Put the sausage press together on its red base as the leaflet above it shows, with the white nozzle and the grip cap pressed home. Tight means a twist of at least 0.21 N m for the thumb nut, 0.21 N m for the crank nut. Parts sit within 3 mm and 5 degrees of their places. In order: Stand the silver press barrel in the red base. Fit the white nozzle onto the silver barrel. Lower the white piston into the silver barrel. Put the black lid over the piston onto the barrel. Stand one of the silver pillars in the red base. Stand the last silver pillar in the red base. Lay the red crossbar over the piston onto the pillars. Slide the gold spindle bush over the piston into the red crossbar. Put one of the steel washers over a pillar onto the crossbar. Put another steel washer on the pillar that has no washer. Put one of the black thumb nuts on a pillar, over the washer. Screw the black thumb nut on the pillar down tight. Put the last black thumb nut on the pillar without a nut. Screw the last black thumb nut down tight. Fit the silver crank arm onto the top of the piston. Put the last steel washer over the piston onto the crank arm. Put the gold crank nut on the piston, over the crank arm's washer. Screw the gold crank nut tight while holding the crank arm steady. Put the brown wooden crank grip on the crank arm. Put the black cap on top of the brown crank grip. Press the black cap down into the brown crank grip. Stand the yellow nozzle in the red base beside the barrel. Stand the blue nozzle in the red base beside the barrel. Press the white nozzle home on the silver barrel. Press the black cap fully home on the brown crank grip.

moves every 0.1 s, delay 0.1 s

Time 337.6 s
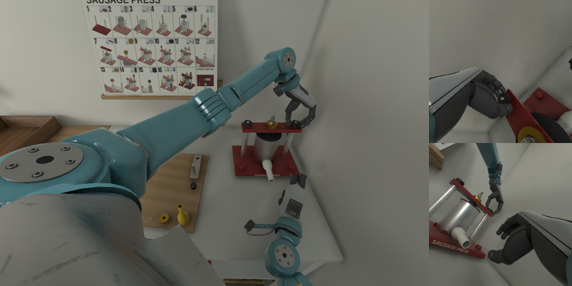C542 R560616327533554578536417542040t515519624i521574625m504574625e558609209 L572589374499600501400499509031t517475624i523427626m506431625e496556336 E547542

L500501500500465500500m500497501
L500500500500458500500
L500500499500456499500t499501500
L500500500500456499500
L499501501500456500500m500504498
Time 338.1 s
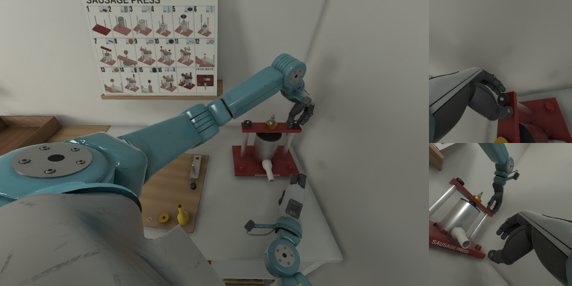C542 R560616327533554578536417542040t515519624i521574625m504574625e558609209 L572589374499600500417500444040t516479624i524426625m507422627e489565336 E547542

L499500500500468500500m499506498
L500500499500486500500m500502499
hold
hold
L500500500500500500500
Lt500496500i500503500m500504500
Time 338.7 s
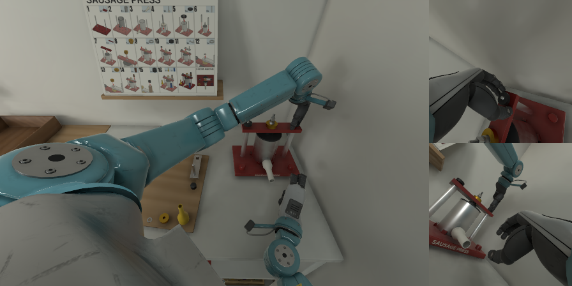C542 R560616327533554578536417542040t515519624i521574625m504574625e559609209 L572589374499600500443500418038t515479624i524426625m507427625e493567334 E547542

Lt500490500i500509500m500509500
Lt500489500i500511500m500511500
L500500500500499500500t500489500i500511500m500511500
L501500500500503500500t500498499i500499500m500500499
L500501499500513500500t502487496i499503498m499504497
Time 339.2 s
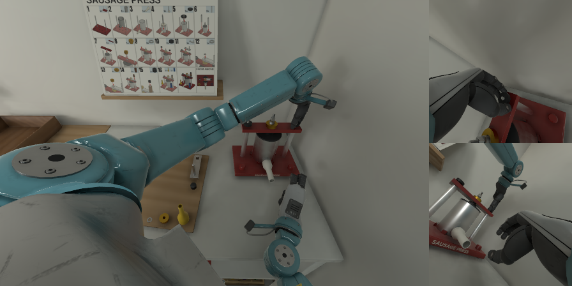C542 R560616327533554578536417542040t515519624i521574625m504574625e558609209 L572589374500600500443500418022t515472625i525435626m507436626e493567334 E547542

L500501499499521500500t503477491i498508496m499508495
L500500500500525500500t503474490i498512496m499511495e489496507
L501500500500526500500t501475490i498515496m500513495
L501500499500526500500
L502500499499526500500t498476491m500510496
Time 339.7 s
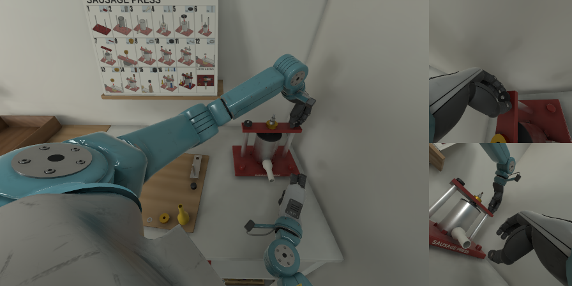C542 R560616327533554578536417542040t515519624i521574625m504574625e559609209 L572589374499600500416499446020t519469624i523433625m506437624e489565336 E547542

L502500498499526500500
L501500497500526500500
L501500497500526500500t496475490
L501500497499526500500
L501500497499526500500
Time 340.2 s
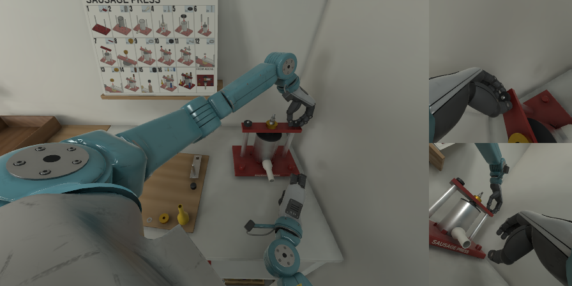C542 R560616326533554578536417542040t515519624i521574625m504574625e559609209 L572589375500600500401500489019t520470624i523433625m505438624e490561337 E547542

L501500497500525501500t494475490
L501500497500523501500
L501500497500520501500t492476490m501508497
L500500496500516501500
L500500496500509501500
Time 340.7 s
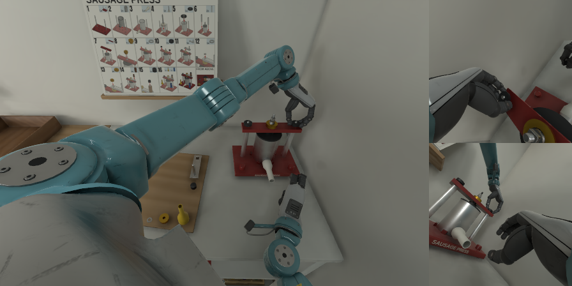C542 R560616326533554578536417542040t515519624i521574625m504574625e559609209 L572589375500600500403500525019t520469624i524433625m505439624e500549334 E547542

Lt491476490
hold
Lt490476490
Lt494486496i499509498m501504498
Lt499499500i500501500m500501500
Lt500501500i500499500m500499500
Lt500501500i500498500m500498500
Lt499501500i500498500m500497500
Lt499502500i500497500m500496500
